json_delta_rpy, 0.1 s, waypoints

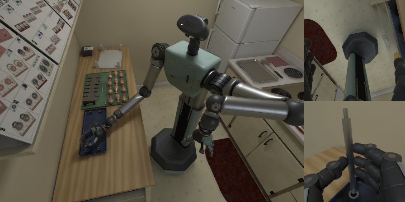R 786 -221 112, 99 14 -1, 14 -99 2, 6, tips 0 -19 144, 23 6 146, 0 5 145, -23 5 145. L 354 341 331, 0 0 -100, 48 -88 0, 126, tips 0 76 145, 23 -74 147, 0 -74 147, -23 -74 147. Base. Camera 800 462 1106, -46 -49 -74, -74 67 1

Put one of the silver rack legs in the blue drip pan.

{"right": {"position": {"x": 0.2, "y": 1.6, "z": -7.3}, "grip": 0.00, "thumb": {"thumb_x": 0.0, "thumb_y": 6.7, "thumb_z": -2.4}, "index": {"index_x": 0.0, "index_y": -3.2, "index_z": -1.1}, "middle": {"middle_x": 0.0, "middle_y": -4.5, "middle_z": -1.9}, "ring": {"ring_x": 0.0, "ring_y": -4.4, "ring_z": -1.8}}, "left": {"position": {"x": 0.3, "y": 0.3, "z": -0.2}, "rotation": {"roll": 0.1, "pitch": 0.1, "yaw": -0.7}}, "base": {"forward": 0.3, "left": 0.5, "turn_left": 0.0}}
